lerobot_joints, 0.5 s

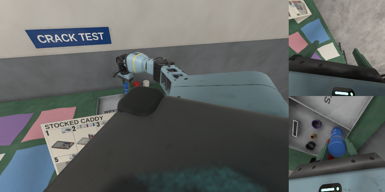R joints 79 61 -73 51 -97 83 -91, 484 -613 150, 1 0 -100, 99 -17 1, 49. L joints 114 35 -76 69 94 -116 37, 525 273 464, 0 0 -100, 0 100 0, 110. Torso joints 512. Base. Head -63 41. Camera 57 -75 645, 34 -67 -66, -89 -45 0
{"right_j1.pos": 78.5, "right_j2.pos": 60.7, "right_j3.pos": -72.9, "right_j4.pos": 51.4, "right_j5.pos": -97.3, "right_j6.pos": 83.0, "right_j7.pos": -90.8, "right_grip.pos": 45, "left_j1.pos": 114.0, "left_j2.pos": 34.6, "left_j3.pos": -76.0, "left_j4.pos": 69.4, "left_j5.pos": 94.4, "left_j6.pos": -115.6, "left_j7.pos": 37.3, "left_grip.pos": 100, "t1.pos": 512.4, "forward.pos": 0.0, "left.pos": 0.0, "turn_left.pos": 0.0, "pan.pos": -63.0, "tilt.pos": 41.4}

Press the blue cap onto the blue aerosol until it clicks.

{"right_j1.pos": 78.0, "right_j2.pos": 60.2, "right_j3.pos": -73.0, "right_j4.pos": 50.4, "right_j5.pos": -97.2, "right_j6.pos": 82.3, "right_j7.pos": -91.2, "right_grip.pos": 36, "left_j1.pos": 114.0, "left_j2.pos": 34.5, "left_j3.pos": -76.1, "left_j4.pos": 69.3, "left_j5.pos": 94.4, "left_j6.pos": -115.6, "left_j7.pos": 37.3, "left_grip.pos": 100, "t1.pos": 512.3, "forward.pos": 0.0, "left.pos": 0.0, "turn_left.pos": 0.0, "pan.pos": -62.8, "tilt.pos": 41.4}
